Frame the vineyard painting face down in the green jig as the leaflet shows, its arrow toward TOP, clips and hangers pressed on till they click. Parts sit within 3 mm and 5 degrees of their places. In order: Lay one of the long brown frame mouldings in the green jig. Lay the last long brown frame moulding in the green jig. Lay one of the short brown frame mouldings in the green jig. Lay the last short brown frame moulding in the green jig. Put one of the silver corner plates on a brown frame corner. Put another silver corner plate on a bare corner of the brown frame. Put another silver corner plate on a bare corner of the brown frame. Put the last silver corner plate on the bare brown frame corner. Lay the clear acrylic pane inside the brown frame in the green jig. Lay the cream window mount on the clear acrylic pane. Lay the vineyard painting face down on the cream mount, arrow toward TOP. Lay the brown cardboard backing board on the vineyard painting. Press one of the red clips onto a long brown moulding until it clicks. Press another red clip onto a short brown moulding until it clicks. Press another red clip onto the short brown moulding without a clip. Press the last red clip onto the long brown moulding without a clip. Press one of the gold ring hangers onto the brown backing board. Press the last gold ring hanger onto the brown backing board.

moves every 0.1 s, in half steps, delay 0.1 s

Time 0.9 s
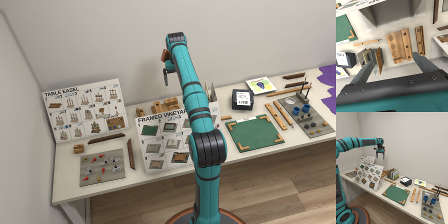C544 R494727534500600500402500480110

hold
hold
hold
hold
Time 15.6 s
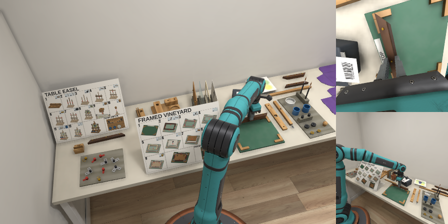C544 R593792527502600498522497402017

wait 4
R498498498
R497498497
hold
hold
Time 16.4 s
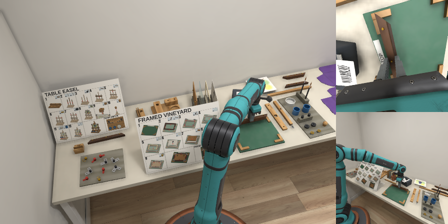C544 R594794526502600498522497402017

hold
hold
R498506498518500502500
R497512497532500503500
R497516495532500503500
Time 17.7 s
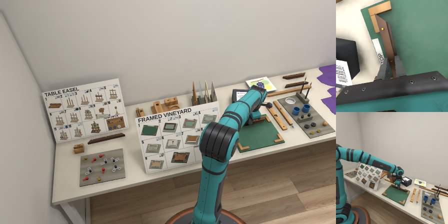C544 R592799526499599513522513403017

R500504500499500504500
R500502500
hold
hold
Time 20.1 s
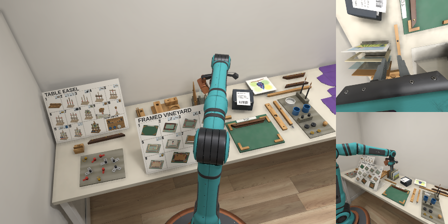C544 R543759542499600509522509403028

R326476482498498501500
R325484475
R325490469498500501500
R325494465498500501500
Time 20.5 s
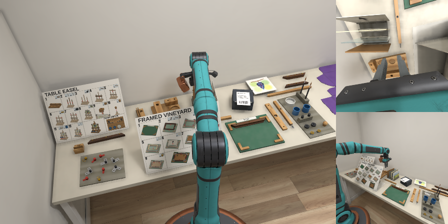C544 R517755540499600507523507403028

R326498463
R326502461498498501500
R326506461498498501500
R328512461496498501500
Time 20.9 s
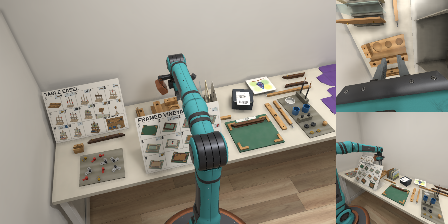C544 R490754535499600506523506403028

R328518461
R330524461
R331528460498500501500
R333536461498500501500
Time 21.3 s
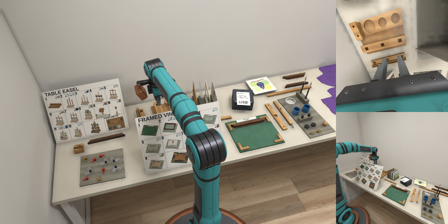C544 R466756530500600505524505403028

R332544461
R337552460498498501500
R339558459496498501500
R341566459
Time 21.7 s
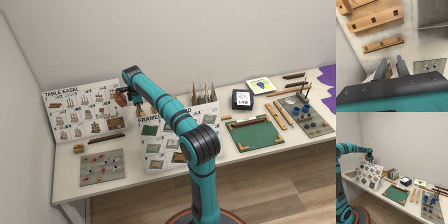C544 R437763524500600504524504403028

R345572461
R347580461498500501500
R353584463498500501500
R359590462
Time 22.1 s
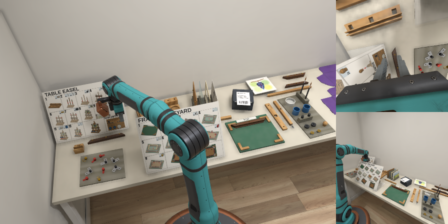C544 R412773518501600502524502403028

R371590465498498501500
R404586474
R440574483
R473550491
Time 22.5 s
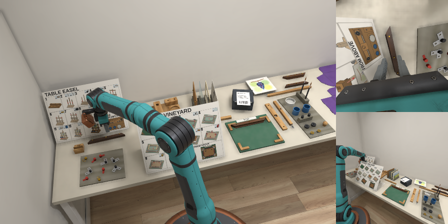C544 R391787513501600501525501403028

hold
R499508498499500502500
hold
hold
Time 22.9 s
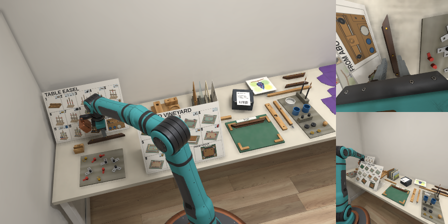C544 R388794512500600501525501403028

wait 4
R504496499
hold
hold
hold
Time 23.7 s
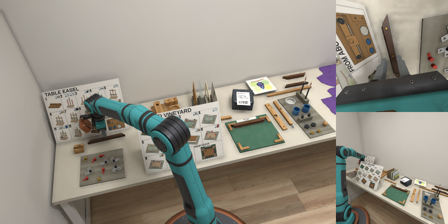C544 R388794512500600500525500403028

hold
R503514497500502500500
R503532497
R503546495
R503548495500502500500
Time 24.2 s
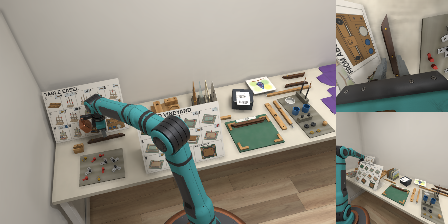C544 R388796512500600500525500403028

R503534495
hold
hold
hold
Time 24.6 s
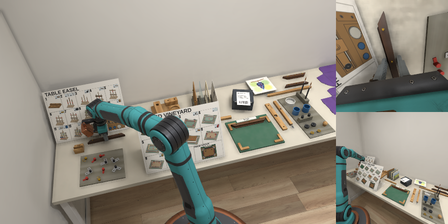C544 R388802511500600500524500403028

R500498500500502500472
hold
hold
R502496499
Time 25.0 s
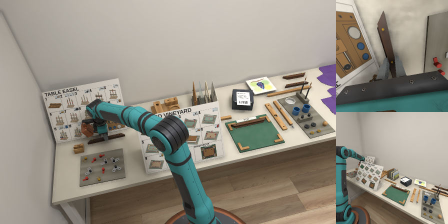C544 R388803511500600500523500403017

hold
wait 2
R502474499
R504448499
R521410507
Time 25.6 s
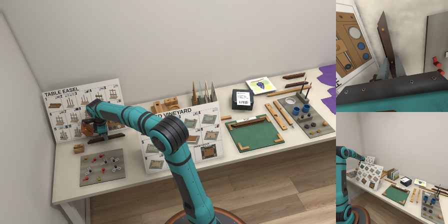C544 R388801511500600500523500403017

R542384514
R574372528
R598372536
R616380542
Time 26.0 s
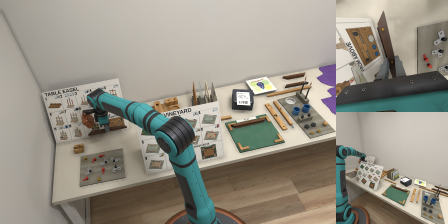C544 R395785514500600500523500403017

R625384544500500500500
R631390545
R635394546
R641402546
